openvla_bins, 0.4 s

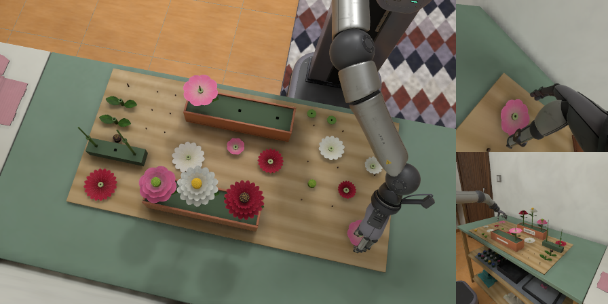R 345 200 1007, 1 31 95, -46 85 -27, 80, tips 12 -7 104, 20 85 105, 5 88 105, -9 33 55. Base. Camera 1859, -1 -32 -95

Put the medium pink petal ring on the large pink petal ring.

128 134 145 128 128 128 255 128 128 128 128 130 128 128 127 128 128 128 129 128 128 128
